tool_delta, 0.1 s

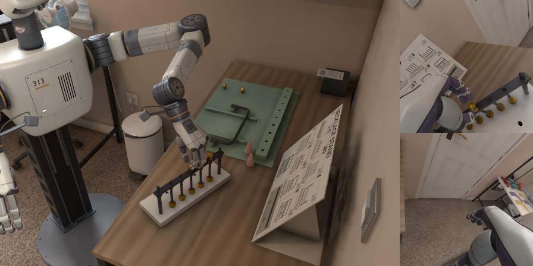R -436 655 547, 0 100 0, 39 0 -92, 96, tips 15 -12 123, 21 106 124, 4 106 125, -13 107 122, -28 104 102. L -33 739 787, 0 100 -1, -68 1 74, 21, tips 15 -29 124, 24 -64 125, 7 -65 125, -10 -40 65, -22 -40 57. Base. Camera 897, 0 62 78, 100 1 0

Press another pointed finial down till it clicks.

R500500500 L498499494500500500499t500500500i500500500m500500500r500500500l500500500 B500500500
